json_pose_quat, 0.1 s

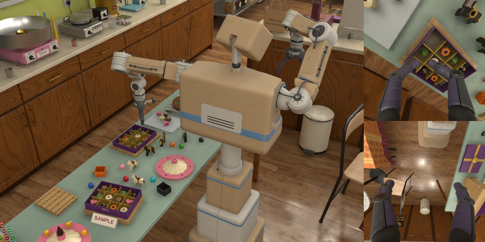R 385 -140 426, 0 0 -100, 0 100 0, 126, tips 0 -74 146, 0 74 147. L 74 589 99, 0 0 -100, -73 -69 0, 16, tips 0 16 146, 0 -16 147. Base. Camera -1415 -617 1298, 71 45 -54, 52 -85 -3
{"right": {"position": [0.385, -0.140, 0.426], "rotation": [0.001, 0.000, -1.000, 0.001], "gripper": 0.126, "thumb": [0.000, -0.074, 0.146], "index": [0.000, 0.074, 0.147]}, "left": {"position": [0.074, 0.589, 0.099], "rotation": [0.002, -0.919, 0.395, -0.001], "gripper": 0.016, "thumb": [0.000, 0.016, 0.146], "index": [0.000, -0.016, 0.147]}, "base": [0.000, 0.000, 0.000]}

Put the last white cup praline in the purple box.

{"right": {"position": [0.386, -0.139, 0.426], "rotation": [0.000, 0.000, -1.000, 0.000]}, "left": {"position": [0.138, 0.587, 0.101], "rotation": [0.001, -0.908, 0.419, -0.001], "index": [0.000, -0.017, 0.147]}}
